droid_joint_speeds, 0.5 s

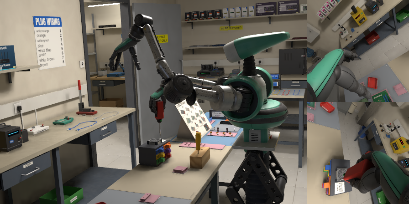R joints 76 49 -61 81 91 -73 -26, 567 -215 314, 0 -3 -100, 60 80 -3, 35, tips 16 21 124, 22 71 125, 5 72 125, -12 64 121, -28 67 109. L joints 105 48 -45 78 68 -113 19, 483 331 624, 0 0 -100, -100 1 0, 96, tips 15 12 123, 21 -106 124, 4 -106 125, -13 -107 122, -28 -104 102. Torso joints 405. Base. Camera -283 1816 763, 39 -90 -18, -92 -39 -6

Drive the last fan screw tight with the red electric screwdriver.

[-0.02, 0.00, 0.00, -0.01, 0.01, 0.01, -0.03, 0.79, 0.000, 0.000, 0.000, 0.000, 0.000, 0.000, 0.000, 0.000, 0.000, 0.000, 0.000, 0.000, 0.000, 0.000, 0.000, 0.00, 0.00, 0.00, 0.00, 0.00, 0.00, 0.00, 0.00, 0.000, 0.000, 0.000, 0.000, 0.000, 0.000, 0.000, 0.000, 0.000, 0.000, 0.000, 0.000, 0.000, 0.000, 0.000, 0.000, 0.000, 0.000, 0.000]
